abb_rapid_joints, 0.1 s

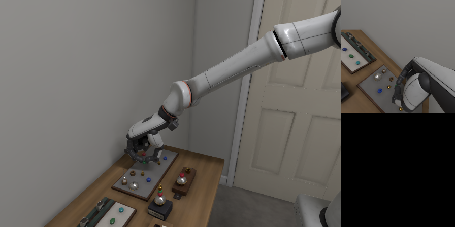R joints 4 18 106 20 25 -44, 696 9 60, 1 0 -100, 98 20 1, 0, tips 25 52 155, 26 78 157, 9 63 90, -14 60 80, -31 60 72. Torso joints 461. Camera 391 516 497, 34 -85 -39, -93 -38 1
MoveAbsJ [4.4,17.7,106.0,19.9,25.4,-43.7], vmax, fine, tool0;
g_MoveTo 0.0;
Set_thumb [24.5,51.7,154.9];
Set_index [26.2,77.6,157.1];
Set_middle [9.4,63.4,89.6];
Set_ring [-14.4,60.0,79.8];
Set_little [-31.1,59.7,72.0];
Set_torso [460.9];

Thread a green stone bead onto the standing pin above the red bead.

MoveAbsJ [3.3,9.9,113.9,12.4,24.0,-31.9], vmax, fine, tool0;
g_MoveTo 0.2;
Set_thumb [25.3,55.8,152.3];
Set_index [27.1,72.8,155.0];
Set_middle [9.4,63.4,89.4];
Set_ring [-14.8,60.4,79.6];
Set_little [-30.4,59.6,71.7];
